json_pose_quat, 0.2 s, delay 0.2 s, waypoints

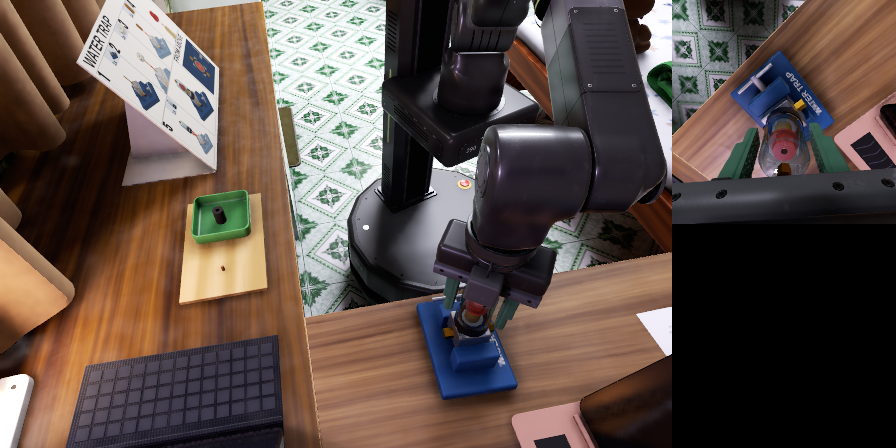R 553 -403 858, 0 0 -100, 81 58 0, 52. Camera 730 -655 1335, -61 26 -75, 45 89 -6
{"arm": {"position": [0.553, -0.403, 0.858], "rotation": [0.001, -0.457, -0.890, -0.001], "gripper": 0.052}}

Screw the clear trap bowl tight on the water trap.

{"arm": {"position": [0.553, -0.402, 0.858], "rotation": [0.002, -0.027, -1.000, -0.001]}}
